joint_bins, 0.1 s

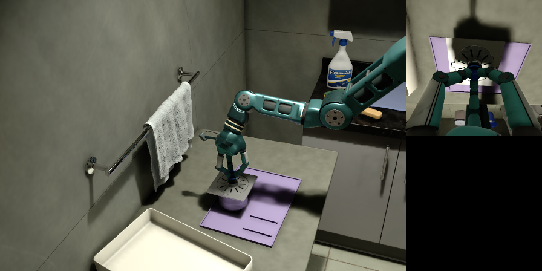R joints -10 33 63 35 -76 117, 574 149 133, 0 0 -100, -34 -94 0, 13, tips 0 -15 151, 13 8 152, -12 7 152. Torso joints 813. Camera -1 1139 1051, 47 -69 -56, -85 -52 -7

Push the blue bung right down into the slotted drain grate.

128 128 129 128 128 128 0 128 128 128 128 128 128 128 129 128 128
